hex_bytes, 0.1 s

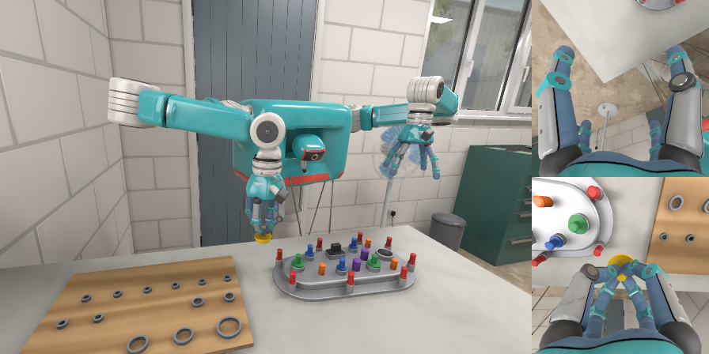R 6 261 509, 0 100 0, -89 -1 45, 5, tips 0 -8 122, 10 0 122, 0 11 122, -9 0 123. L 417 161 705, 0 100 0, -86 0 -50, 126, tips 0 73 123, 73 0 123, 0 -73 123, -73 0 123. Base. Camera 1253, 1 27 96, 100 -4 0

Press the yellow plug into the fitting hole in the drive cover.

7557068037FF7EC801FFF800800800800800800800800800800800800800800800800800800000800800800800800800800800800800800800800800800
